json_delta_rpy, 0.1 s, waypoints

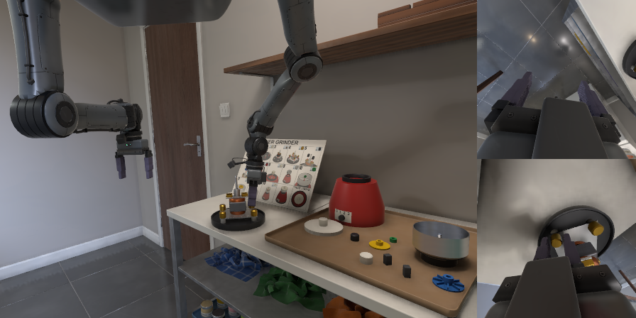R 448 -166 59, -8 12 -99, -100 -1 7, 30. L 381 234 189, 0 0 -100, -15 -99 0, 94. Base. Camera -559 -178 365, 99 5 -14, 5 -100 -5

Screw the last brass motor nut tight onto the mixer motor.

{"right": {"position": {"x": 1.0, "y": 1.1, "z": -0.5}, "rotation": {"roll": 0.0, "pitch": 0.0, "yaw": -0.2}, "grip": 0.19}, "left": {"position": {"x": 0.6, "y": -0.1, "z": -0.2}, "rotation": {"roll": 0.0, "pitch": -0.1, "yaw": 0.3}}, "base": {"forward": -0.2, "left": -0.3, "turn_left": 0.0}}
